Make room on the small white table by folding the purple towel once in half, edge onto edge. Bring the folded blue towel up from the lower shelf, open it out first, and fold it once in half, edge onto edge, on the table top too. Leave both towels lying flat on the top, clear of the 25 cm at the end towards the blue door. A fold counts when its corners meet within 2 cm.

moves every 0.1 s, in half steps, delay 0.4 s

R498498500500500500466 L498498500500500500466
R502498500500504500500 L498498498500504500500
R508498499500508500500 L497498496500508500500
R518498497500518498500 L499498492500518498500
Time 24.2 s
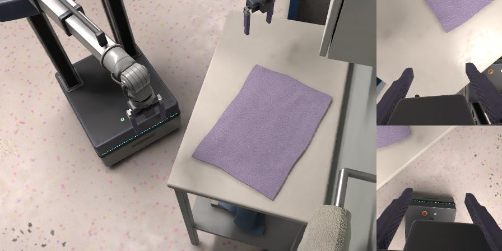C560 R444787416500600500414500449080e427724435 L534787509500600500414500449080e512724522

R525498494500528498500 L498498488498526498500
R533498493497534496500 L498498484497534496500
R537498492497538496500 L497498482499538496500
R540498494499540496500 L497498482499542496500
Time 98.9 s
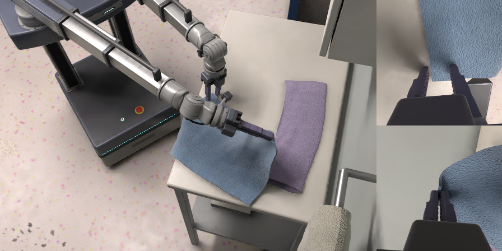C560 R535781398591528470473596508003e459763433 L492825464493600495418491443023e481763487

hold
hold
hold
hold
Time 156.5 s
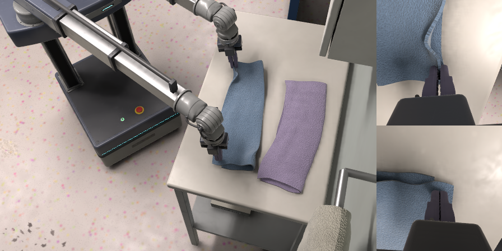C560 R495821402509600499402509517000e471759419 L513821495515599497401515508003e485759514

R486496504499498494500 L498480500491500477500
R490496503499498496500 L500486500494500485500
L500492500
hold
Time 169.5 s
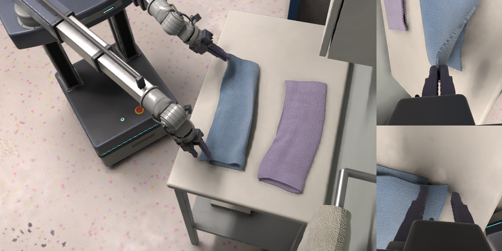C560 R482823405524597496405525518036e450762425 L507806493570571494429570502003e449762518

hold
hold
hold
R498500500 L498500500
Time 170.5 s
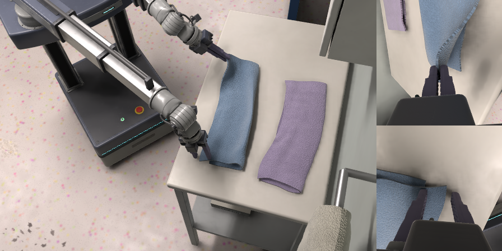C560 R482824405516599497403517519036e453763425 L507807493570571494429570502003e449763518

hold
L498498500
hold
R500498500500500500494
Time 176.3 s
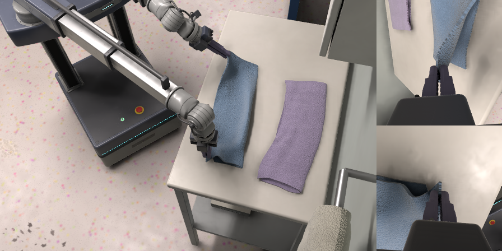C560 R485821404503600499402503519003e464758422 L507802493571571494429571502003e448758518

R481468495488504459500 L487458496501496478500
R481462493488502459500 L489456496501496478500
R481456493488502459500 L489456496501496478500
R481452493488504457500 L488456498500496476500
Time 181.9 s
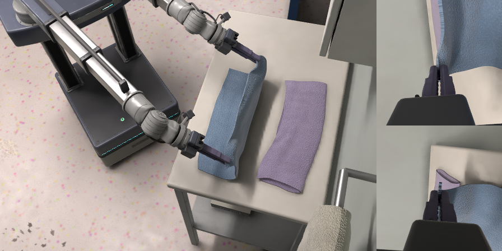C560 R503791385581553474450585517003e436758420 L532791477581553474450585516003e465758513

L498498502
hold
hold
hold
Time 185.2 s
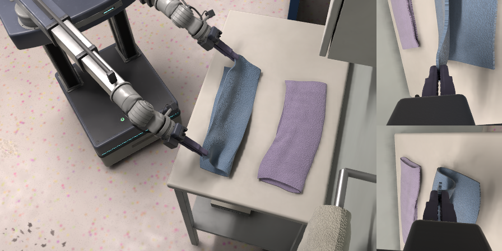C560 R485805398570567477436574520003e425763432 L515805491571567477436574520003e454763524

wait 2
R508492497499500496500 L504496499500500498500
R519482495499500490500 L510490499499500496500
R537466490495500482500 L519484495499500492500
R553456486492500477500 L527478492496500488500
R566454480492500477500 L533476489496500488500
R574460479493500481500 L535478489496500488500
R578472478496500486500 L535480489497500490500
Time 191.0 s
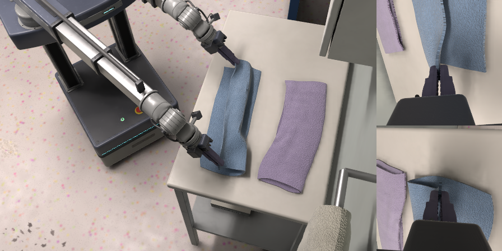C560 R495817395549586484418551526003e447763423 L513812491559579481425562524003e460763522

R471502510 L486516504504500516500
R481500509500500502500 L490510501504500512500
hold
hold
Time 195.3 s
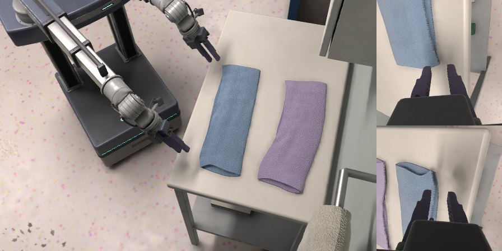C560 R468807405553583483421556525024e418755435 L495809497547587485417550526024e450755526

R500466500e506462497 L498466502e506462499
hold
hold
L500500500
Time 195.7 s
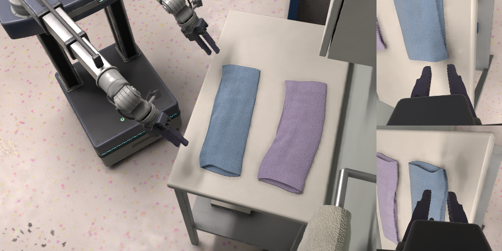C560 R468797405553583483421556525024e418745435 L495799497547587485417550526024e450745526

hold
hold
R498496500500500500540 L500498500500500500540
R498498500500500500540 L500498500500500500540
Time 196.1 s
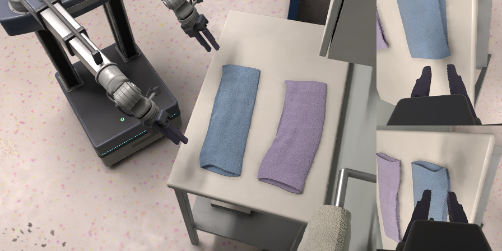C560 R468795405552583483421555526024e419743435 L495798497546587485417549527024e450743526

R498498500500500500540 L500498500500500500540
R500498500500500500540 L498498500500500500540
R500498500500500500540 L498498500500500500540
R500498500500500500539 L498498500500500500540
L500498500500500500540
L500498500500500500535
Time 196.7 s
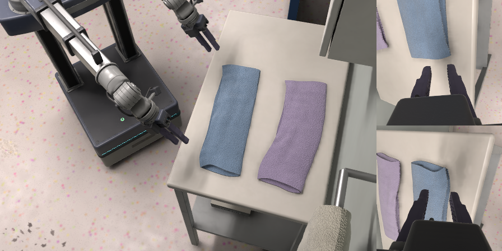C560 R468795405552584483421555526041e419743435 L495798497546587485417549527027e451743526

hold
hold
hold
hold
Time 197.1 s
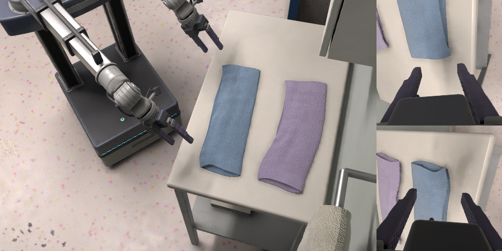C560 R468795405552584483420555526077e419743435 L495798497546587485417548527063e451743526

hold
hold
hold
hold
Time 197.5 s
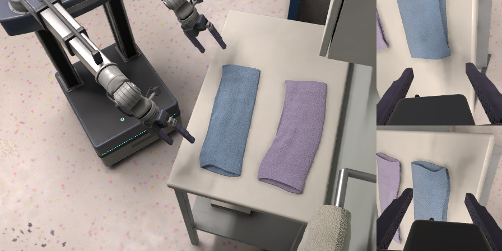C560 R468795405552584483420555526080e419743435 L495798497546587485417548527080e451743526

hold
hold
hold
hold
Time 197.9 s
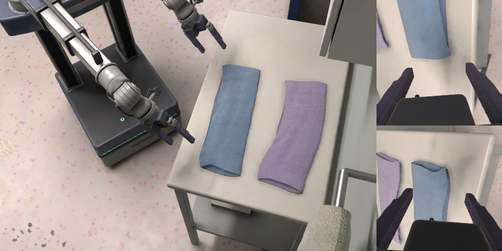C560 R468795405552584483420555526080e419743435 L495798497546587485417548527080e451743526

hold
hold
hold
hold
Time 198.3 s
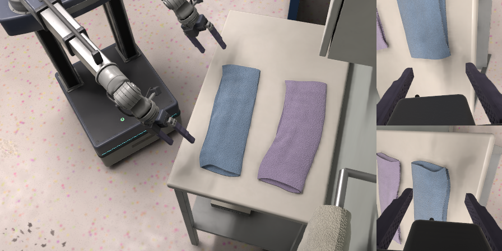C560 R468795405552584483420555526080e419743435 L495798497546587485417548527080e451743526

done
